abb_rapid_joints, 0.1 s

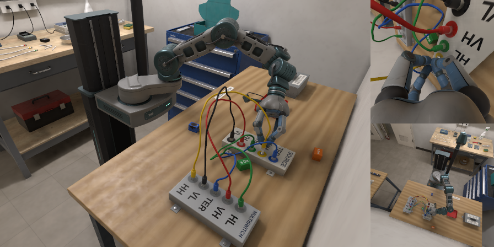R joints -55 34 52 69 67 38 -96, 659 51 77, 21 -69 -69, 52 68 -53, 6, tips 0 -15 154, 6 0 157, 0 10 157, -15 0 154. Torso joints 583. Base. Camera 817 -604 583, -49 65 -58, 78 62 2
MoveAbsJ [-54.6,33.9,51.8,68.7,67.1,38.4,-96.3], vmax, fine, tool0;
g_MoveTo 5.8;
Set_thumb [0.0,-15.2,154.0];
Set_index [6.2,0.0,156.7];
Set_middle [0.0,9.5,157.4];
Set_ring [-15.2,0.0,154.2];
Set_torso [583.4];
Set_base [0.0,0.0,0.0];

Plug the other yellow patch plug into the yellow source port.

MoveAbsJ [-54.9,33.9,53.6,68.6,67.1,36.8,-93.9], vmax, fine, tool0;
g_MoveTo 0.0;
Set_thumb [0.0,5.9,140.9];
Set_index [-31.9,0.0,122.7];
Set_middle [0.0,-29.6,123.3];
Set_ring [17.9,0.0,129.2];
